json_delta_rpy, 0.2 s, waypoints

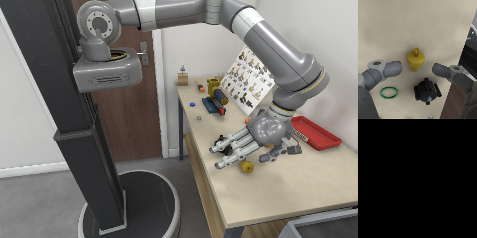R 449 -360 879, -16 8 -98, -97 15 17, 49, tips 0 -37 157, 30 123 159, 0 35 160, -30 123 159. Base. Camera 124 -681 1295, 22 81 -54, 96 -28 -1

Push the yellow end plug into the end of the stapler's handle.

{"arm": {"position": {"x": -3.5, "y": 1.8, "z": -23.2}, "rotation": {"roll": 0.0, "pitch": 0.0, "yaw": -3.0}, "thumb": {"thumb_x": 0.0, "thumb_y": -0.1, "thumb_z": -0.1}, "index": {"index_x": 0.0, "index_y": 3.1, "index_z": -2.4}, "middle": {"middle_x": 0.0, "middle_y": 0.1, "middle_z": -0.1}, "ring": {"ring_x": 0.0, "ring_y": 2.6, "ring_z": -2.5}}}
